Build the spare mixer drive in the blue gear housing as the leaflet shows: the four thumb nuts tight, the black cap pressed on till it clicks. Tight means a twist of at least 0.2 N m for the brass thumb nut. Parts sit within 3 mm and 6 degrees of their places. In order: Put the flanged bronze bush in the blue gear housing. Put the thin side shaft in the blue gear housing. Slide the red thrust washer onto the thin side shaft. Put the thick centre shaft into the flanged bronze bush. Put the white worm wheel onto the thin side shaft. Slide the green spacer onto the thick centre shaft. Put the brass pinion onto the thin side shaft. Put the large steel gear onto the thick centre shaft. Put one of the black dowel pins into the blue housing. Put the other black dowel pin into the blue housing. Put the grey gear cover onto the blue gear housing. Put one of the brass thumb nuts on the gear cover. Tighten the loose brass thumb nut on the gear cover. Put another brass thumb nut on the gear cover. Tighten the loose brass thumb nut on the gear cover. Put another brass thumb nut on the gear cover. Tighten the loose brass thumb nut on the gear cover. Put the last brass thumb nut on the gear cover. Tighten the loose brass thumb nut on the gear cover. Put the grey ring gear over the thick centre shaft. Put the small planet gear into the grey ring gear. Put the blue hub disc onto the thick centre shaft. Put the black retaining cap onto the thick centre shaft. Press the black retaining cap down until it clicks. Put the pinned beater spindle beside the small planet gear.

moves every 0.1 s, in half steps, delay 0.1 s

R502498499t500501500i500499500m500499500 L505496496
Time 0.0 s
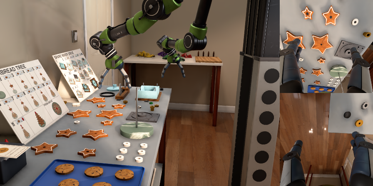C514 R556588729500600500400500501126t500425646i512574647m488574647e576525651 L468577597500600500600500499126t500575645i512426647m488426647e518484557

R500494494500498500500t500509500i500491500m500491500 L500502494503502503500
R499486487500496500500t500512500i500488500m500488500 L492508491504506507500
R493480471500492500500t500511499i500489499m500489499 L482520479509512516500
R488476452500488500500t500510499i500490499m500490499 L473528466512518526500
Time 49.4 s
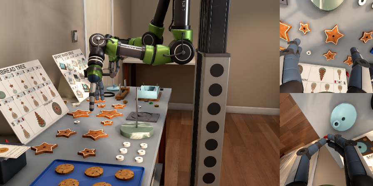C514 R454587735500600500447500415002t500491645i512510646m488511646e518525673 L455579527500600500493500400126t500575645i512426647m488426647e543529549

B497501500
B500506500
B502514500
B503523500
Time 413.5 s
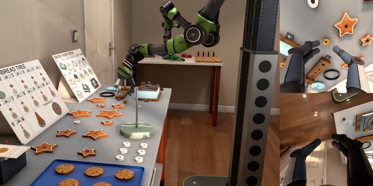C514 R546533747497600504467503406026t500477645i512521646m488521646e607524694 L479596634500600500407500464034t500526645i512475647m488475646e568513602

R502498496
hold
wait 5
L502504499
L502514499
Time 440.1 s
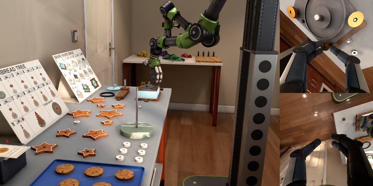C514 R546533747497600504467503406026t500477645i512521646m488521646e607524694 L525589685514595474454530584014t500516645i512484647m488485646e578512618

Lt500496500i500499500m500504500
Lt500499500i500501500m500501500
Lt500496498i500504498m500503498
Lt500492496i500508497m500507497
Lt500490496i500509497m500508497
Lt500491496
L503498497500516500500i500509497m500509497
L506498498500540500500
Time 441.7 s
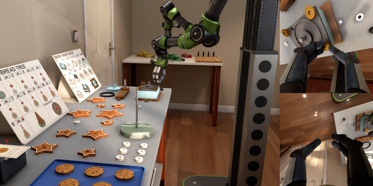C514 R546533747497600504467503406026t500477645i512521646m488521646e607524694 L527589684477595479568531566011t500514645i512486647m488486647e579513617

L507498486500658497500
L504498483499656498500
L500498484499656498500
L498498486499656498500
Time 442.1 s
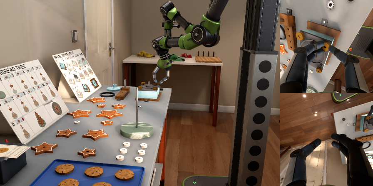C514 R546533747497600504467503406026t500477645i512521646m488521646e607524694 L528589683469595504595531490011t500514645i512486647m488486647e580514616

L495498486497656500500
L492498488497656500500
L491498489497656500500
L489498494497656500500
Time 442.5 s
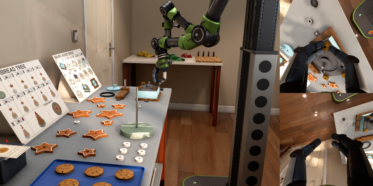C514 R546533747497600504467503406026t500477645i512521646m488521646e607524694 L527589682483595526553531421011t500514645i512486647m488486647e580514615

L489498496498656501500
L487498498497658503500
L489498502498658504500
L490498504500658503500
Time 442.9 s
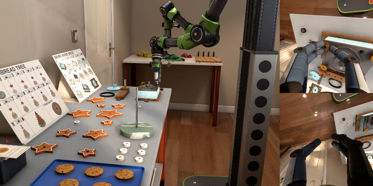C514 R546533747497600504467503406026t500477645i512521646m488521646e607524694 L526589682509595530474531409011t500514645i512486647m488486647e579513615

L492498507500658503500
L494498508500658503500
L496498511501658504500
L499498511503656503500
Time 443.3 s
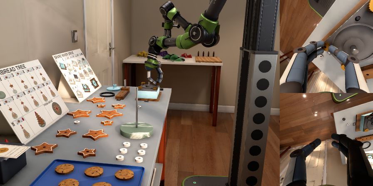C514 R546533747497600504467503406026t500477645i512521646m488521646e607524694 L525589682529595512413531462011t500514645i512486647m488486647e578512617

L502498511503656503500
L505498512503656503500
L505498509503630503500
L502498506503584503500
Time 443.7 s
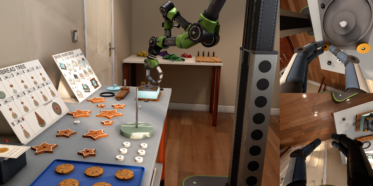C514 R546533747497600504467503406026t500477645i512521646m488521646e607524694 L525589684528595486415531542011t500515645i512486647m488487647e577512618

L503498503
L501498502503516500500
hold
hold
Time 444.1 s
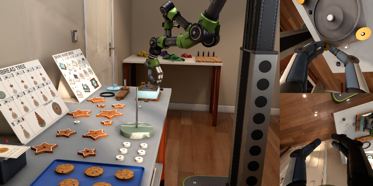C514 R546533747497600504467503406026t500477645i512521646m488521646e607524694 L525589684522595480429530563011t500514645i512486647m488486647e578512618

L502498499
Lm500508497
Lt500495498i500506498m500505498
Lt500501500i500501499m500500499
Lt500505501i500497500m500497500
Lt500505501i500496500m500496500
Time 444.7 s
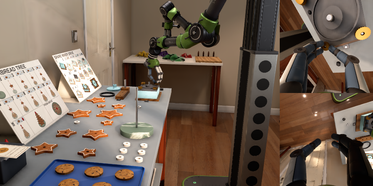C514 R546533747497600504467503406026t500477645i512521646m488521646e607524694 L525589684522595480429530564013t500515645i512485647m488485647e578512618

Lt500505501
L502500496500494500500t500502500
L500500494500472500500
L499500493500442500500
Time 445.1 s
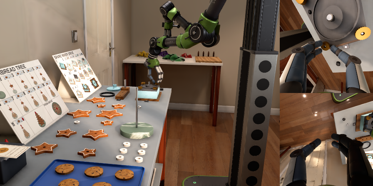C514 R546533747497600504467503406026t500477645i512521646m488521646e607524694 L525589685522595480428530563021t500520646i512482647m488482647e578512618

L499498490500406500500
L498498489500376500500i500501500
L498498486500356500500
L501498486498348501500
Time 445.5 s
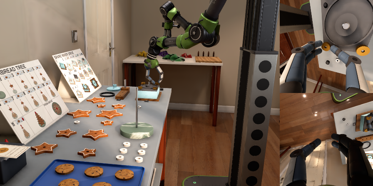C514 R546533747497600504467503406026t500477645i512521646m488521646e607524694 L525589683530595494407531518021t500519645i512482647m488482647e578512618

L502498487498344501500
L505498488498344501500
L506498489498344501500
L509500489498344501500
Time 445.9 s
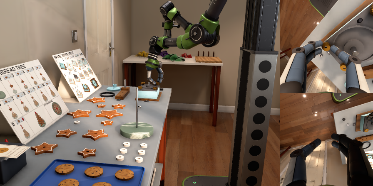C514 R546533747497600504467503406026t500477645i512521646m488521646e607524694 L525589682524595520426531440020t500519645i512482647m488482647e578513616

L512500492498344501500
L513498494497344500500
L513498497497344500500
L513498497499344498500
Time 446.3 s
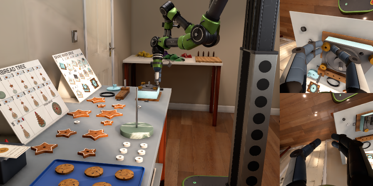C514 R546533747497600504467503406026t500477645i512521646m488521646e607524694 L526589682500595531499531405020t500519645i512482647m488482647e580514615

L513500499499344498500
L513498502499344498500
L510498505499344498500
L509498508499344498500
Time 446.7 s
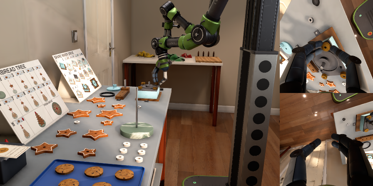C514 R546533747497600504467503406026t500477645i512521646m488521646e607524694 L527589682477595520572531438020t500519645i512482647m488482647e580514615

L507498508502344499500
L505498509502344499500
L502498509502342499500
L499498508502342499500
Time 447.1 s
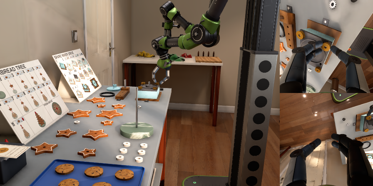C514 R546533747497600504467503406026t500477645i512521646m488521646e607524694 L528589684470595495594531515020t500519645i512482647m488482647e580513616

L497500508502342499500
L495500507502344499500
L494498505503344500500
L493498504503344500500
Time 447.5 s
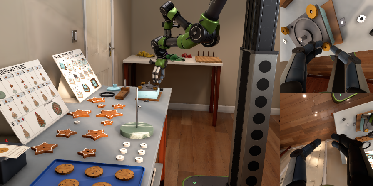C514 R546533747497600504467503406026t500477645i512521646m488521646e607524694 L527589685485595473548531582020t500519645i512482647m488482647e579512618

L490498501503344500500
L490498498503352500500
L494498500501392502500
hold
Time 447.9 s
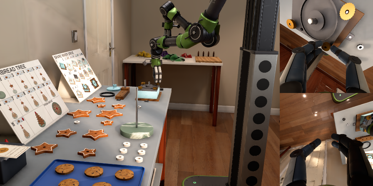C514 R546533747497600504467503406026t500477645i512521646m488521646e607524694 L525589685510595471470531590020t500519645i512482647m488482647e578512618

L500498500501476502500
hold
hold
hold
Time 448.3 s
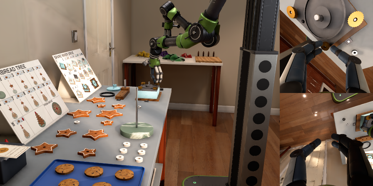C514 R546533747497600504467503406026t500477645i512521646m488521646e607524694 L525589685515595474455530584020t500519645i512482647m488482647e577512618

L503500497t500496501i500506500m500506500
hold
Lt500495500i500506500m500506500
Lt500494499i500507499m500506499
Lt500498499i500507499m500507499
Lt500497499i500504499m500503499
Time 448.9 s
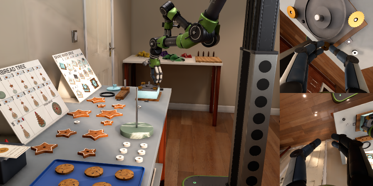C514 R546533747497600504467503406026t500477645i512521646m488521646e607524694 L525589685515595474455530584013t500515646i512486648m488486647e578512618

Lt500493497i500507497m500506497
Lt500489496i500509496m500509496
L503500500501514502500t500488495i500511495m500510496
L506500500501540502500
L508500501500576500500
L513500499500612500500m500511496
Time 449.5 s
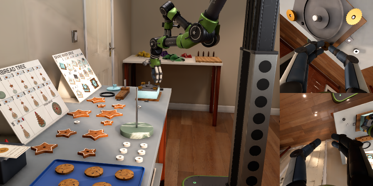C514 R546533747497600504467503406026t500477645i512521646m488521646e607524694 L525589685511595472465530589011t500514645i512486648m488486647e578512618

L514500498500636500500
L514500495502650499500
L515500492502654499500
L513500491503656497500
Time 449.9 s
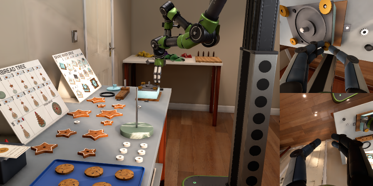C514 R546533747497600504467503406026t500477645i512521646m488521646e607524694 L527589685489595471534531589011t500514645i512487647m488487647e579512618

L512500489500656497500
L509500486500656497500
L507500486500656497500
L504500486500656497500
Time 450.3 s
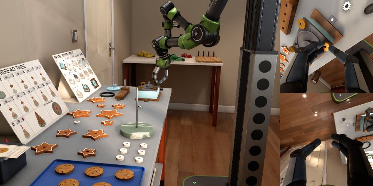C514 R546533747497600504467503406026t500477645i512521646m488521646e607524694 L528589684470595490590531531011t500514645i512487647m488487647e580513617

L501500486499656498500
L498500486499656498500
L495500486499656498500
L492500488497656500500
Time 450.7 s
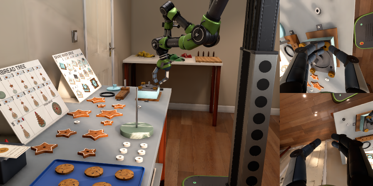C514 R546533747497600504467503406026t500477645i512521646m488521646e607524694 L528589682474595517581531451011t500514645i512487647m488487647e580514615

L491500489497656500500
L491498492497656500500
L489498496497658500500
L489498499497658503500
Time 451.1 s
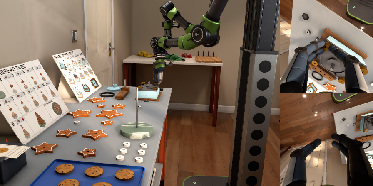C514 R546533747497600504467503406026t500477645i512521646m488521646e607524694 L526589682496595531515531406011t500514645i512487647m488487647e580514615

L490498501497658503500
L490498504500656503500
L492498507500656503500
L494498508500656503500
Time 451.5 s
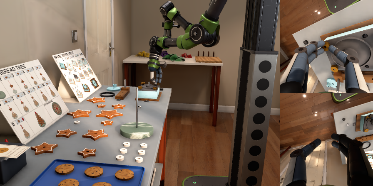C514 R546533747497600504467503406026t500477645i512521646m488521646e607524694 L525589682521595523437531429011t500514645i512487647m488487647e578513616

L496498511500658503500
L499498511500658503500
L502498511501658502500
L505498512504656502500
